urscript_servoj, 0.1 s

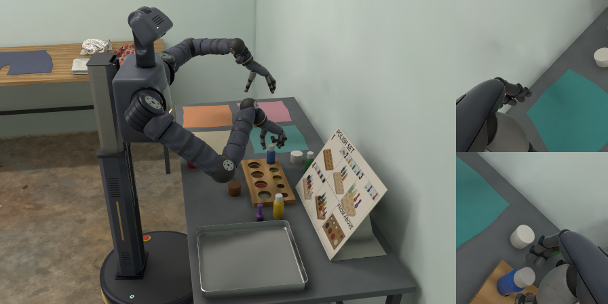R joints 51 11 -61 102 23 -91 51, 528 43 107, 0 0 -100, 97 26 0, 47, tips 15 16 125, 24 77 125, 6 78 126, -10 40 66, -21 39 59. L joints 74 76 -61 124 69 -75 43, 489 310 242, 0 0 -100, -100 8 0, 96, tips 15 12 123, 21 -106 124, 4 -106 125, -13 -107 122, -28 -104 102. Torso joints 665. Base. Camera 370 -1658 1070, -1 86 -50, 100 1 -1
servoj([0.8944, 0.1912, -1.0582, 1.7807, 0.4008, -1.5954, 0.8935]) # right
rq_move(131) # right
set_thumb([0.015, 0.016, 0.125]) # right
set_index([0.024, 0.077, 0.125]) # right
set_middle([0.006, 0.078, 0.126]) # right
set_ring([-0.010, 0.040, 0.066]) # right
set_little([-0.021, 0.039, 0.059]) # right
servoj([1.2837, 1.3257, -1.0691, 2.1571, 1.2057, -1.3131, 0.7452]) # left
rq_move(0) # left
set_thumb([0.015, 0.012, 0.123]) # left
set_index([0.021, -0.106, 0.124]) # left
set_middle([0.004, -0.106, 0.125]) # left
set_ring([-0.013, -0.107, 0.122]) # left
set_little([-0.028, -0.104, 0.102]) # left
set_torso([0.665])
set_base([0.000, 0.000, 0.0000])

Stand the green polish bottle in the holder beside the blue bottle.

servoj([0.9366, 0.1764, -1.0283, 1.7773, 0.4363, -1.6403, 0.8734]) # right
rq_move(124) # right
set_thumb([0.015, 0.014, 0.125]) # right
set_index([0.024, 0.079, 0.125]) # right
set_middle([0.006, 0.079, 0.126]) # right
set_base([0.000, 0.000, -0.0001])
